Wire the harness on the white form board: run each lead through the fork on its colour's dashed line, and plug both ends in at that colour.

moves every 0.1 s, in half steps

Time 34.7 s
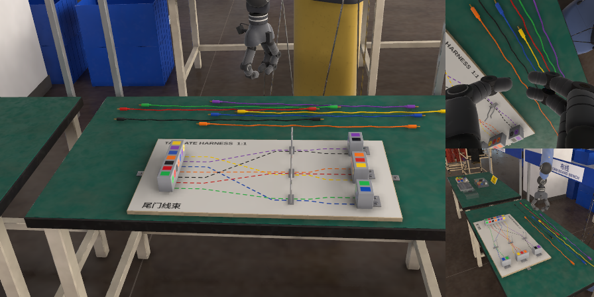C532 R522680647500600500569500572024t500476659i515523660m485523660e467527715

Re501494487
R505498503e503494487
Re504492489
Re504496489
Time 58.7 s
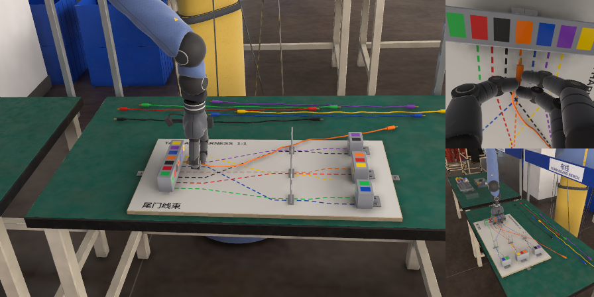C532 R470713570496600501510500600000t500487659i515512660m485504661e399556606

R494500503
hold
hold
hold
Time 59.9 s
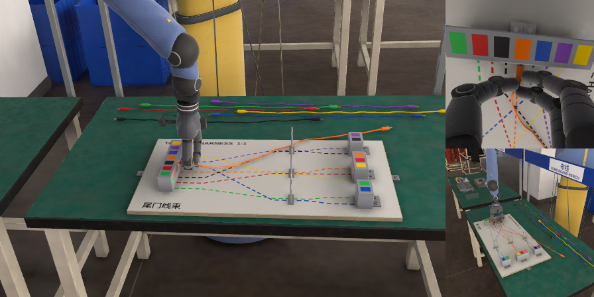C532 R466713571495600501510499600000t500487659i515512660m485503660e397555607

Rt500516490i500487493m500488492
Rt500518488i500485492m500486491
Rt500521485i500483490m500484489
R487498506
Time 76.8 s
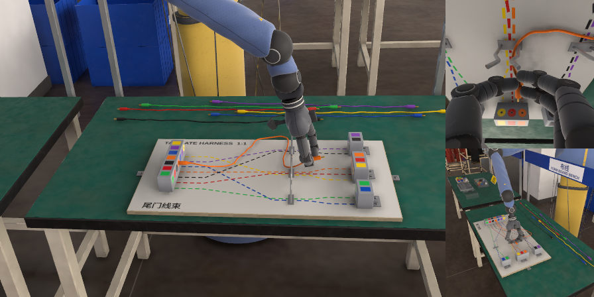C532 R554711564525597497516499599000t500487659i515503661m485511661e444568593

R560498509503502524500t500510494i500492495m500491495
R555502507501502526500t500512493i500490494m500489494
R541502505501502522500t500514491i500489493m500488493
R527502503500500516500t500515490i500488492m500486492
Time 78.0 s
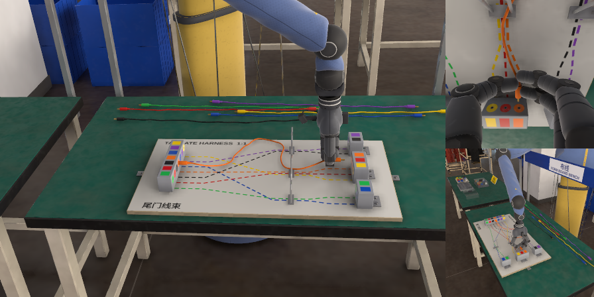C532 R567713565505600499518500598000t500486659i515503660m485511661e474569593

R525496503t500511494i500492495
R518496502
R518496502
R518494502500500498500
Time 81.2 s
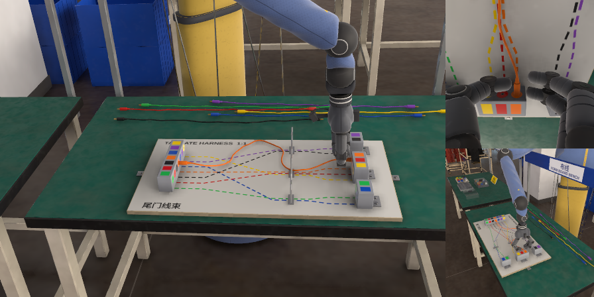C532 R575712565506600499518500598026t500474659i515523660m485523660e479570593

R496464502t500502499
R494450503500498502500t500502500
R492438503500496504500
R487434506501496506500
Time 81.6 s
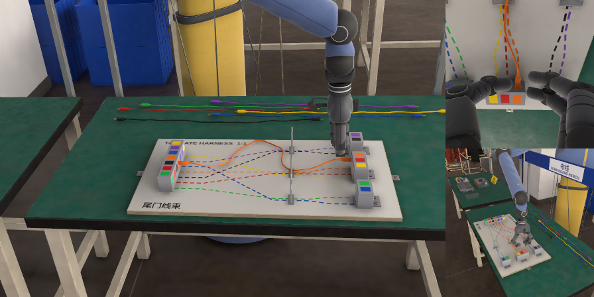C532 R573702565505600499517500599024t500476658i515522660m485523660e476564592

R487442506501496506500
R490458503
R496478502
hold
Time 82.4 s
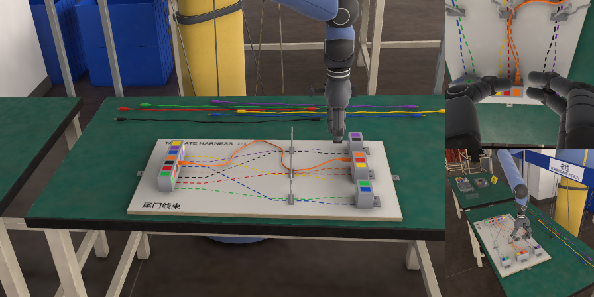C532 R570693566503600499515500599024t500476658i515522660m485523660e473558590

R451476530e451486496
R431478543e431488497
R416486551500498502500e419494500
R410492554e418492502
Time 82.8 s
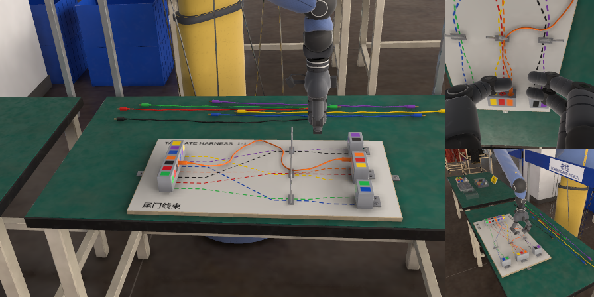C532 R558689572503600499515501599024t500476658i515522660m485523660e457555590

R410498556
R410498556
R408496556
R406498556
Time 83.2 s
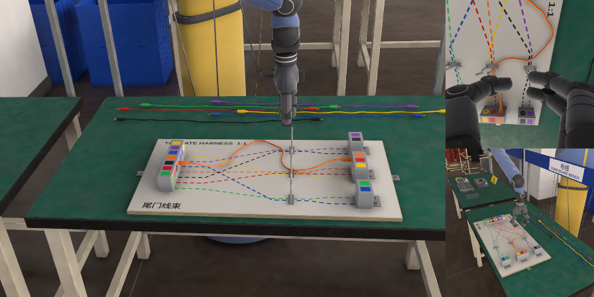C532 R535689586502600498514501599024t500476658i515522660m485523660e437554592

R408498556502500502500e416496521
R408498556e418492522
R410496556e416490525
R410498556
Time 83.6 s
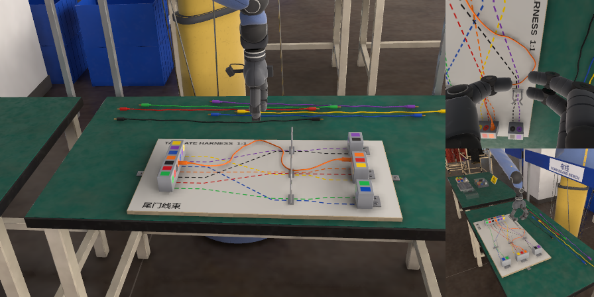C532 R515689598502600499514501599024t500476658i515522660m485523660e418552597

R410496554
R408498554
R408498556
R410498556502498502500e413492545
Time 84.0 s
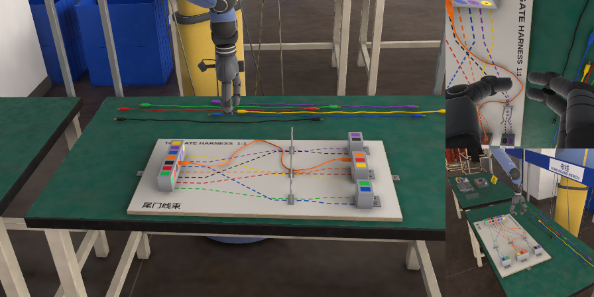C532 R494689609502600499514501599024t500476658i515522660m485523660e398552606

R410498556e417484547
R408502556
R410508554
R410512556
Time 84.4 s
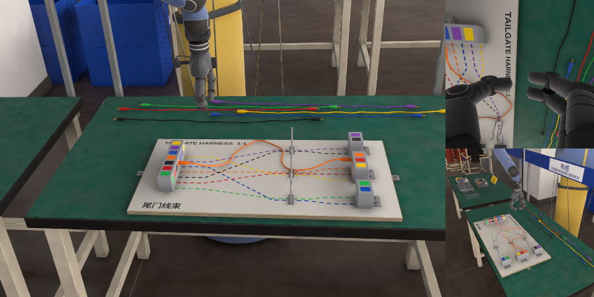C532 R474690621501600500514500599024t500476658i515522660m485523660e380549618

R412516555
R410518554
R412518553
R412516553
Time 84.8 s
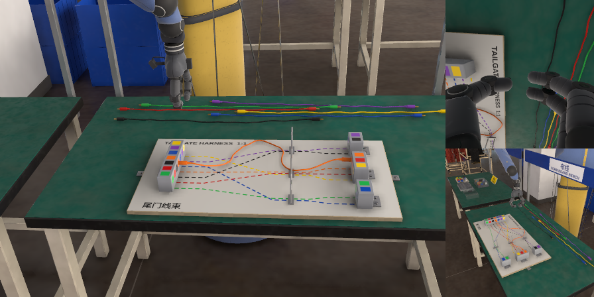C532 R454695632501600500514500599024t500476658i515522660m485523660e364546632

R412518553
R412518555
R412518555e441472576
R410518554e445472577
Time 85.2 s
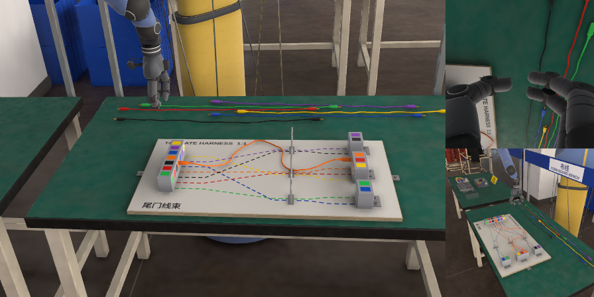C532 R437699643501600500513500599024t500476658i515522660m485523660e351541647

R412518551500498500500e450470571
R410518554500498502500e458468568
R412518553e462470565
R416520553
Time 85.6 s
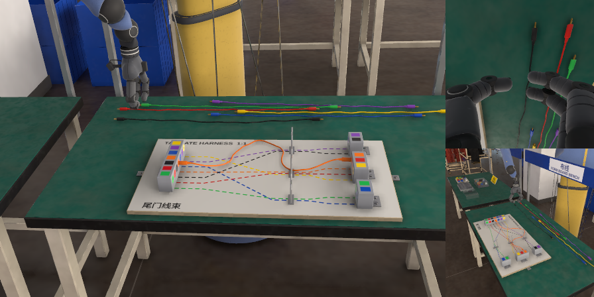C532 R415704655500600500512500599024t500476658i515522660m485523660e342535661

R425524546
R438528536
R459526525
R478518515
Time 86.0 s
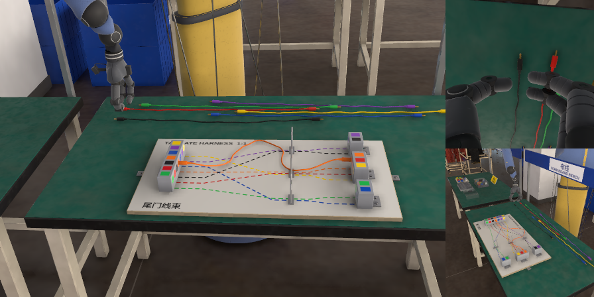C532 R401710663500600500513500599024t500476658i515522660m485523660e339531666

R491508507
hold
hold
hold
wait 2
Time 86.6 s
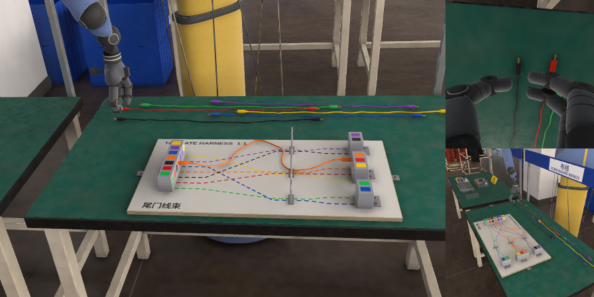C532 R400712664500600500513500599024t500476658i515522660m485523660e339532666

R504498500
hold
hold
hold
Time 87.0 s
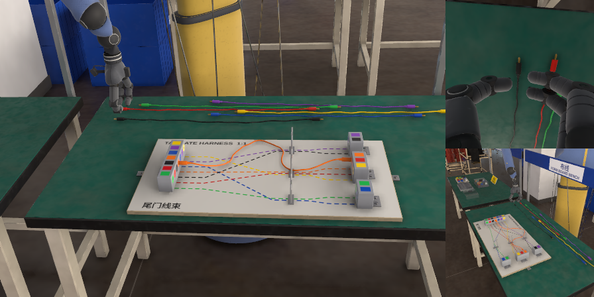C532 R400712664500600500513500599024t500476658i515522660m485523660e340532665

R504512500e516508470
R506528497500498500500e531512442
R507536495500496500500e538524437
R507538495e535528443
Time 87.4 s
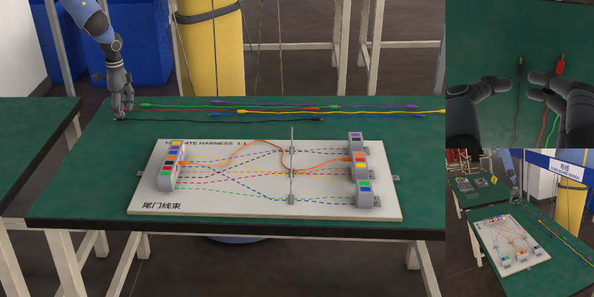C532 R401718663500600500511500599024t500476658i515522660m485523660e345534655

R504532500500498500500e527528460
R502520502e519520471
R502514504e515516478
R500510502
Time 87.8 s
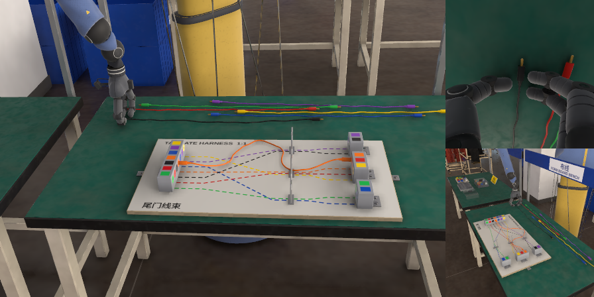C532 R401723663500600500510500599024t500476658i515522660m485523660e349539649

R500506502
hold
Rm500500501
hold
Rt500503501i500497501m500497501
Rt500504501i500496501m500496501
Rm500496501
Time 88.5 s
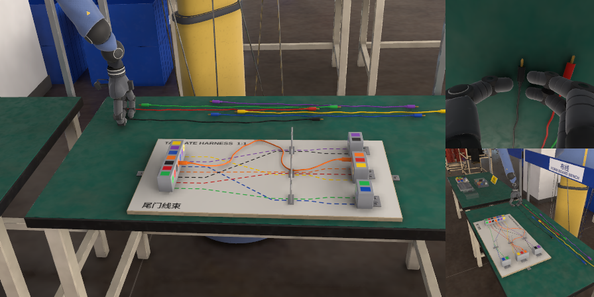C532 R401724663500600500510500599021t500477658i515521660m485521660e350539648

Rt500503500i500495500m500495500
Rt500503500i500495500m500495500
Rt500503500i500495500m500495500
Rt500503500i500496500m500496500
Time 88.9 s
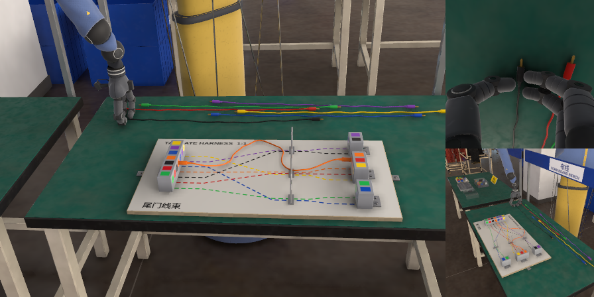C532 R401724663500600500510500599010t500482658i515515660m485515660e350539648

Rt500503501i500496501m500496501
Rt500503501i500496501m500496501
Rt500499501i500501501m500496501
Rt500498500m500495500
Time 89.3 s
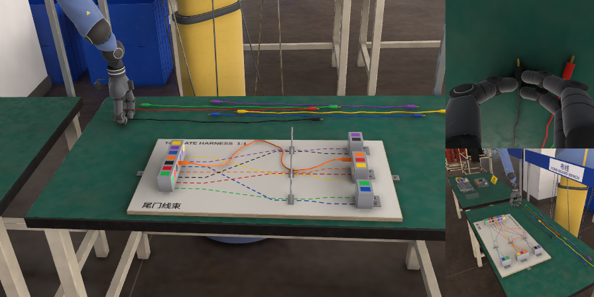C532 R401724663500600500510500599004t500484659i515512660m485511660e350539648

Rm500495500
Ri500501500m500495500
Rm500495500
Rt500501500m500501500
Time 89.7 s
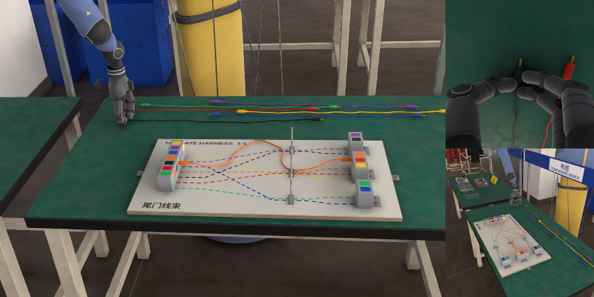C532 R401724663500600500510500599004t500483658i515513660m485506660e350539648

Rt500505498i500496498m500498498
Rt500510496i500493497m500495497
Rt500512494i500490495m500492495
R500498502i500491496
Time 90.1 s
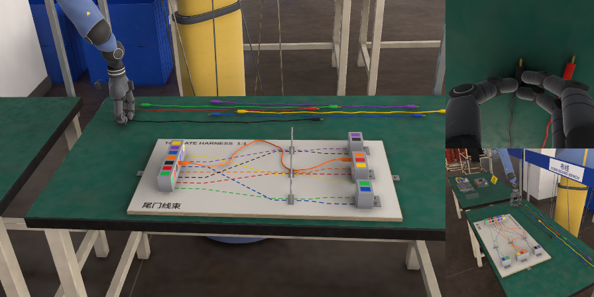C532 R401724663500600500510500599000t500486657i515512659m485505659e350540648

R500494502t500510495m500492496
R500488502t500509496i500492497m500493497
R502482502t500505497i500494498m500496498
R502478502t500504498i500495498m500496498
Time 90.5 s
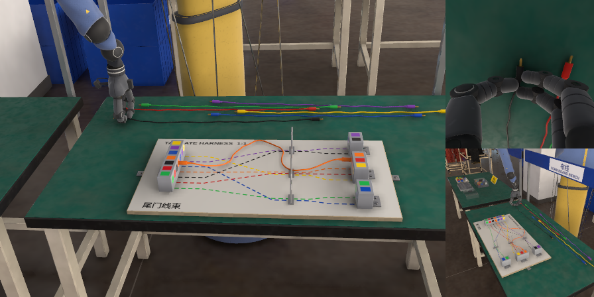C532 R401722663500600500510500599000t500486658i515512660m485505659e349538649

R500476502m500496498
R500476502
R500484504
hold
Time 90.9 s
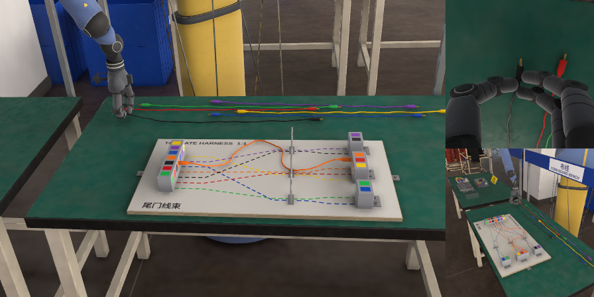C532 R401718663500600500510500599000t500486658i515512660m485505660e347535652

Re511498489
R502498500
hold
hold
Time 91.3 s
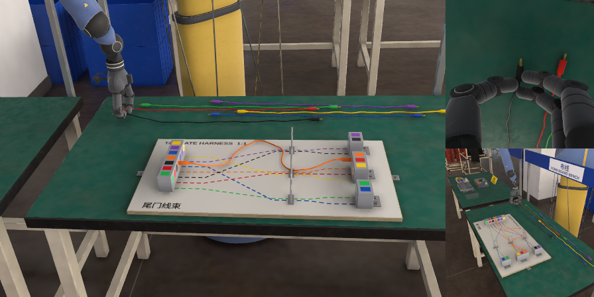C532 R401718663500600500510500599000t500486658i515512660m485505660e348534651

R500490500
R501482496t500507496i500493497m500494497
R514474486504500501500
R531472478506500501500t500508496i500492497
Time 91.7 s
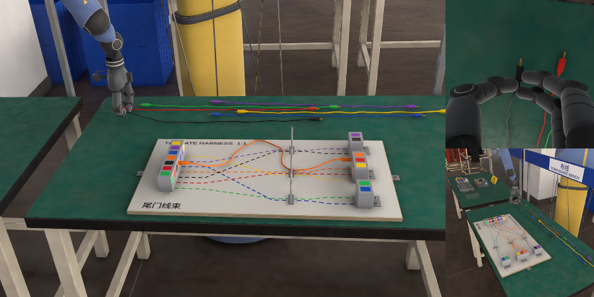C532 R402715662500600501510499599000t500486658i515512660m485505659e347532652

R556476467506500499500i500492496m500493496
R578480460506498499500m500494497
R587484457508498501500
R591486454508500501500t500510495i500491496m500493496
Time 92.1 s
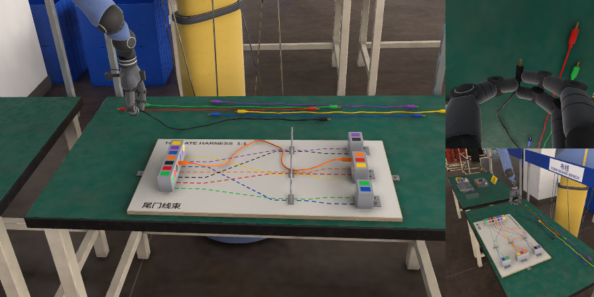C532 R418710653501600506509494599000t500486658i515512660m485504660e350536648

R591486456508500501500t500512494i500489495m500491495
R593484456506500501500t500508495i500492496m500494496
R592484458506500501500t500508496
R592486458508498501500
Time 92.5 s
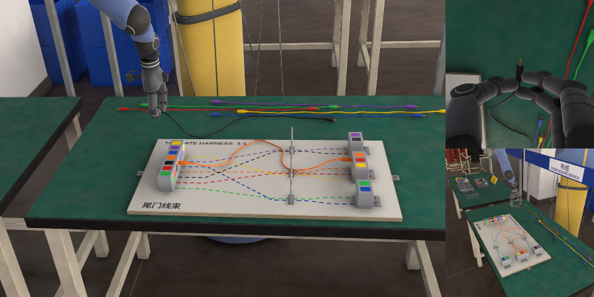C532 R435708644500599511510489599000t500486658i515511661m485504660e359546637

R592486458508498501500
R591486456506500501500e560534444
R590484459506500501500e562530446
R595482454506500499500
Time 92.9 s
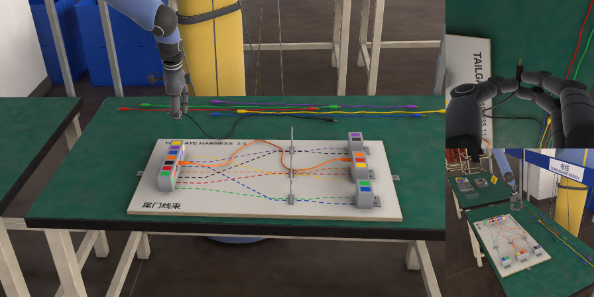C532 R457705633500599517509483598000t500486659i515511661m485504660e371554625

R593486456506500501500
R585488455506498501500
R568488445508498499500
R546492432506500499500
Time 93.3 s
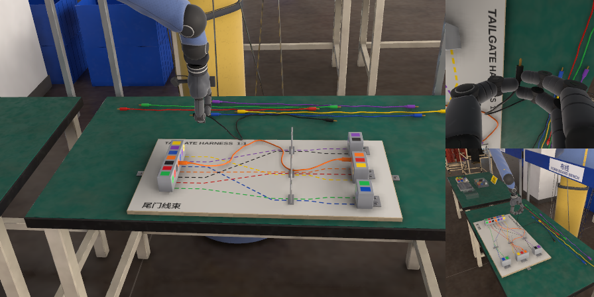C532 R475702621500597523508477597000t500486659i515511661m485504660e385560615

R518500421506500501500e535504477
R501502409506500499500e532500480
R492504402506500499500
R488506403506500499500
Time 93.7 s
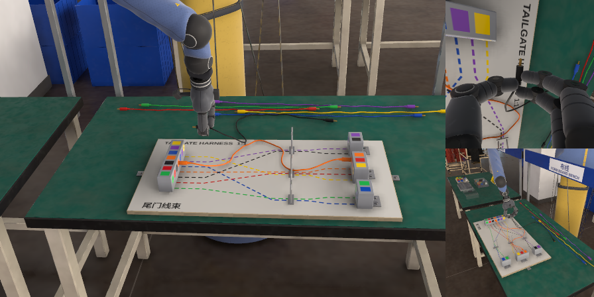C532 R477703602500596528508472596000t500486659i515511661m485504660e392561611

R488504403504498501500t500509495i500491496m500493496
R488504403504498501500i500492496
R492504402504500501500t500510494i500490495m500492496
R490504404504500501500t500512493i500489494m500491495
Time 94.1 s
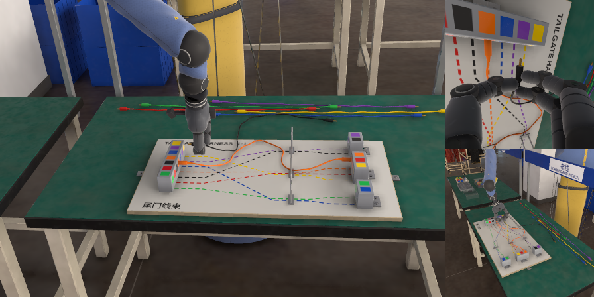C532 R474705579500594533508467594000t500486659i515511661m485504660e402563606

R488508417504500501500t500514492i500487493m500489494
R488516435502500500500t500515490i500486492m500488492
R487526459t500517489i500485491m500486491e546516482
R485530480t500518488i500484491e535516488
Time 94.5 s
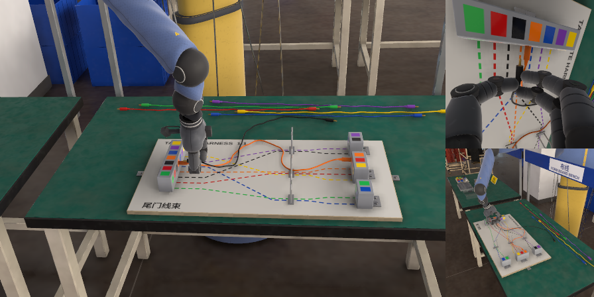C532 R471709564500593537508463593000t500487659i515511660m485504660e412566602

R489522493m500486491e521518493
R492514501t500517489i500485492m500487492
R498504502t500513492i500488494m500489494
R500500502500500500500t500510494i500491495m500492495
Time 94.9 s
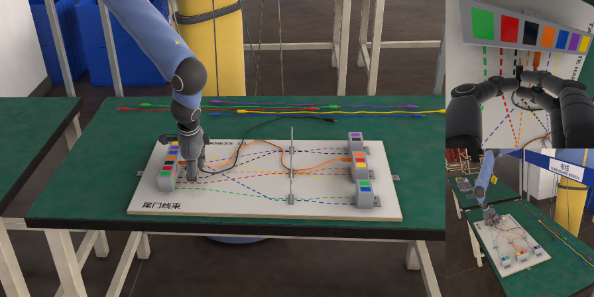C532 R470713563500593536508464593000t500487659i515511661m485504660e413568602

Rt500509495i500492496m500493496
hold
hold
hold
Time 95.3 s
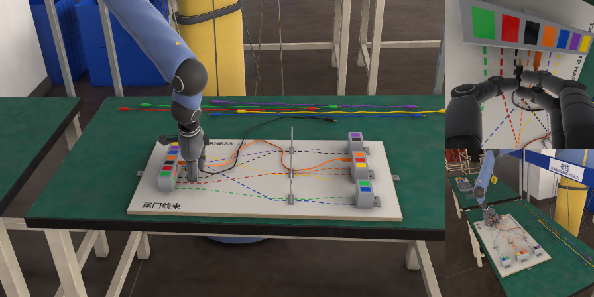C532 R470713563500593536508464593000t500486659i515511661m485504660e414568602

R499494504
hold
R499494504
hold
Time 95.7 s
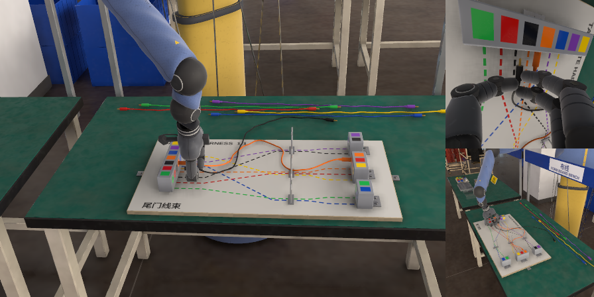C532 R469713563500593536508464593000t500486659i515511661m485504660e413568602

hold
hold
R493498505500502502500
R485500508500504504500t500510494i500490495m500492495
R483498508500504502500
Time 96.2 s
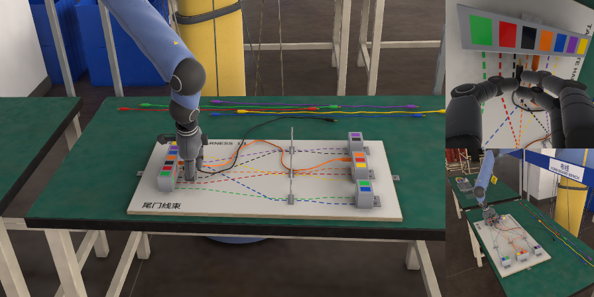C532 R468713564499593537510464593000t500486659i515511661m485504660e413568602

R485496506
R482496504
R482498504
R487498506t500513492i500489494m500490494
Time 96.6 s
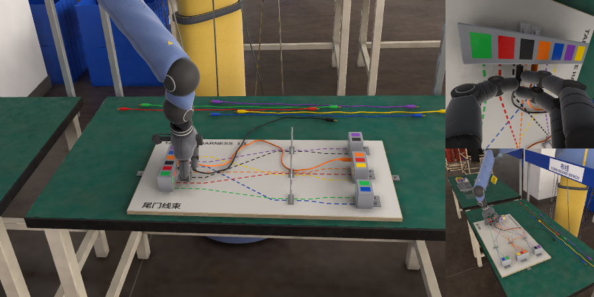C532 R465713564500593537510464593000t500486659i515511661m485504660e410567603

Rt500514491i500487493m500489493
Rt500516490i500486492m500487492
Rt500518488i500484491m500486491
R493498505t500521486i500482489m500484489
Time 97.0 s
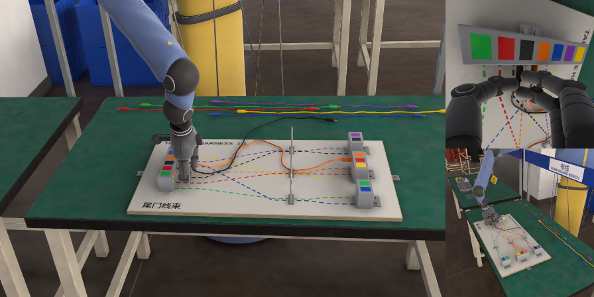C532 R465713564500593537510464593000t500487659i515511661m485503660e410567603

R487498506
R478500505
R468500506m500484489
R463502507
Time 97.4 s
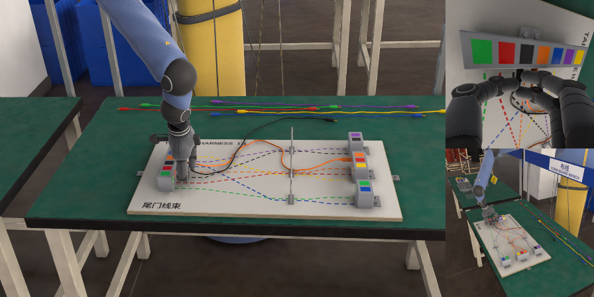C532 R463713564500593536510464593000t500487659i515511661m485503660e409567603

R463502507i500481489
hold
hold
R468502506
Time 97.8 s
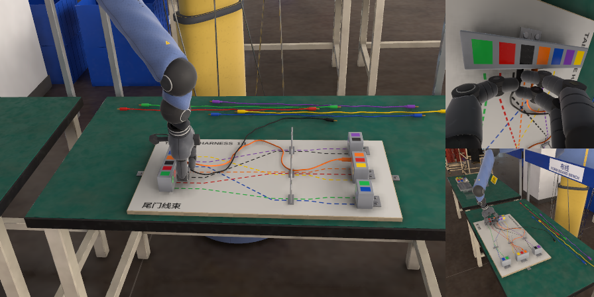C532 R463713564500593536509464593000t500487659i515511661m485503660e409567604

R483500506
R497498504
R497498504
R495498505
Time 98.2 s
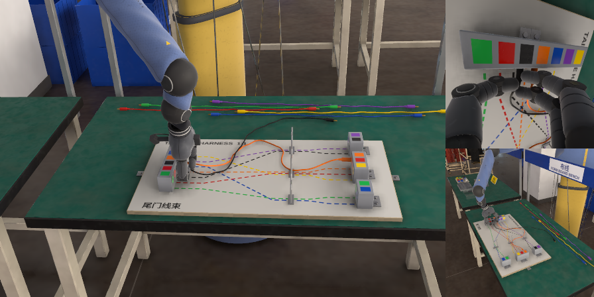C532 R463713564499593537510464593000t500487659i515511661m485503660e409567603

hold
hold
Rt500518487i500484490m500487491
R495498505t500507494i500495495m500500496
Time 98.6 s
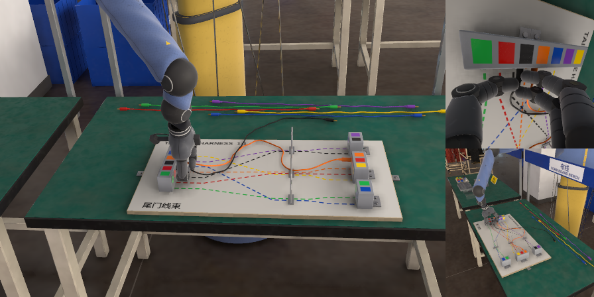C532 R463713564500593537510464593000t500487659i515511661m485503660e409567603

Rt500494498i500507498m500514499
R497498504t500489500i500511500m500519500
Rt500487500i500512500m500519500
R500494504m500511501
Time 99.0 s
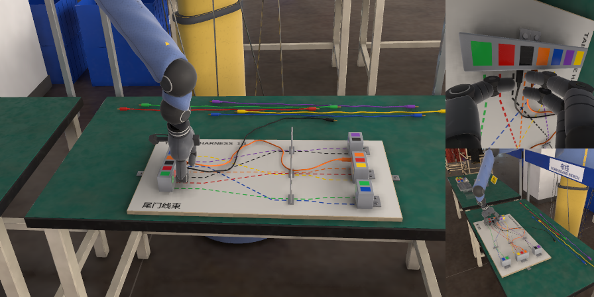C532 R463713564500593537510464593019t500478659i515520660m485519660e409568603

R502486500t500497500i500503500m500504500
R501476496498500500500t500501500m500500501
R499462494494500501500
R497450494490500499500
